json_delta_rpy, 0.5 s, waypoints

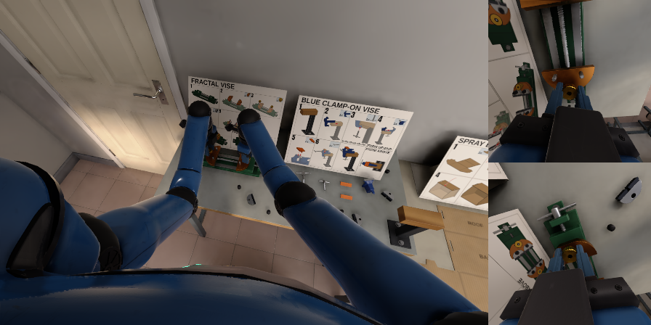R 584 114 983, 0 1 -100, -98 19 0, 27. L 584 285 983, 0 1 -100, -95 30 0, 27. Base. Camera 98 15 1716, 53 12 -84, 22 -97 0

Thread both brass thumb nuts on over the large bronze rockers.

{"right": {"position": {"x": 0.7, "y": 0.9, "z": 1.1}, "rotation": {"roll": 0.0, "pitch": 0.1, "yaw": -34.2}, "grip": 0.00}, "left": {"position": {"x": -0.3, "y": 0.3, "z": -0.6}, "rotation": {"roll": 0.0, "pitch": 0.0, "yaw": -34.4}, "grip": 0.00}, "base": {"forward": -0.4, "left": 0.1, "turn_left": 0.0}}
